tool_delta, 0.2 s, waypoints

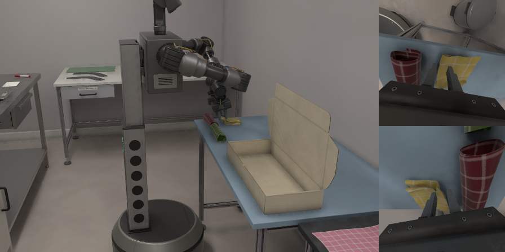R 200 733 2181, 15 95 29, -97 20 -16, 25. L 188 734 2263, 22 97 -12, 97 -21 16, 25. Base. Camera 776, 0 34 94, 100 1 0

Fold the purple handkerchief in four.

R504498475494504502500 L501501477506503499500 B500500500
